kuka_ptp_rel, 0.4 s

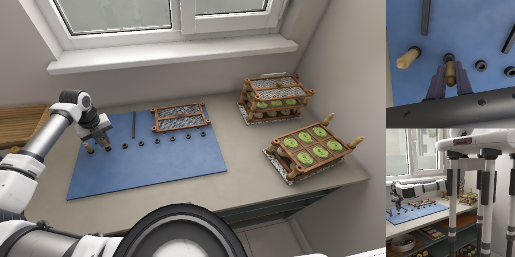R joints -77 83 90 93 98 90 137, 710 273 823, 0 0 -100, 45 -89 0, 17. Torso joints 615. Base. Head -10 50. Camera 245 -13 1401, 63 -11 -77, -18 -98 0

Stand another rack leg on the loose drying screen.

PTP_REL {A1 -0.72, A2 -0.01, A3 -1.26, A4 11.89, A5 -0.58, A6 2.70, A7 -10.93}
GRIP(12.0)
